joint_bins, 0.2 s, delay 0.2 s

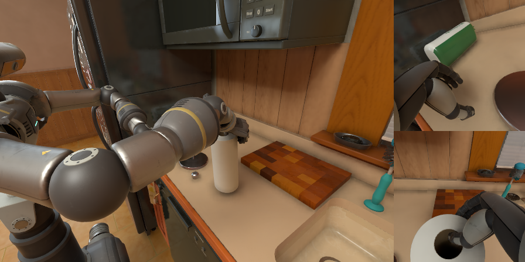R joints 102 60 -94 87 -103 44 -110, 696 -294 1143, 24 52 -82, 91 -41 0, 23, tips 11 20 104, 17 56 105, 3 56 105, -10 55 103, -24 53 91. L joints 93 17 -110 100 -141 99 -30, 594 43 978, 39 -5 -92, -56 -81 -19, 46, tips 13 -10 105, 18 -68 106, 3 -69 105, -10 -69 102, -23 -71 91. Torso joints 280. Camera 294 -716 1440, 47 77 -43, 84 -54 -6

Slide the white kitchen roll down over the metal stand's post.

140 129 135 134 133 146 130 26 129 129 128 128 128 128 128 128 128 128 128 128 128 128 128 128 128 128 128 128 128 128 147 128 128 128 128 128 128 128 128 128 128 128 128 128 128 128 128
